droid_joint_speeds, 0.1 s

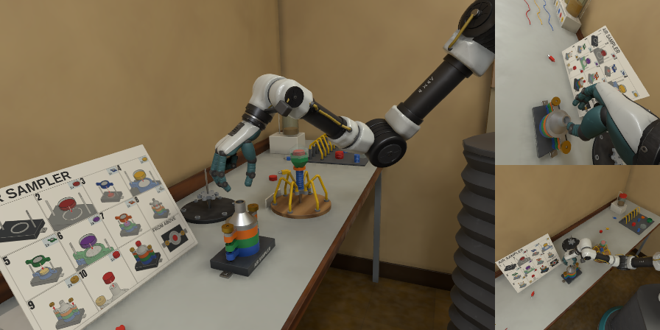R joints 25 27 101 25 -87 7, 537 -377 193, 0 0 -100, 100 -5 0, 36, tips 15 21 124, 24 72 125, 7 72 125, -10 40 66, -21 39 60. Torso joints 401. Base. Camera 796 371 461, -35 -90 -28, -92 38 -7

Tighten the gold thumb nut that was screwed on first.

[0.11, 0.09, -0.14, 0.58, 0.09, -0.71, 0.62, 0.000, 0.000, 0.000, 0.000, 0.000, 0.000, 0.000, 0.000, 0.000, 0.000, 0.000, 0.000, 0.000, 0.000, 0.000, 0.000, 0.000, 0.000, 0.00]
